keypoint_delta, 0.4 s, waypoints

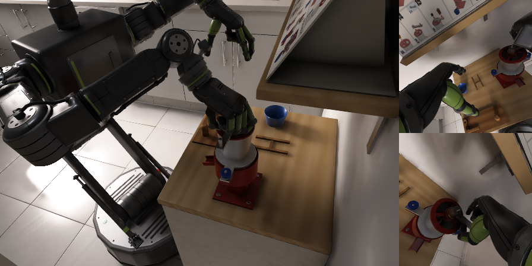R 27 429 455, 0 99 -15, 92 -6 -39, 14, tips 18 26 107, 17 68 108, 6 43 74, -10 40 66, -21 39 60. L 41 364 709, -7 98 -17, -93 0 36, 96, tips 15 12 123, 24 -106 124, 7 -107 125, -10 -40 66, -21 -39 59. Base. Camera 686, -7 68 73, 99 10 0

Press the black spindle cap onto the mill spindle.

R500494500496500502504500498t500499500i500501500m500500499r500500500l501500500 L500504502501500502499500498t500498501i500504501m500503500r500500500l500500500 B500500500
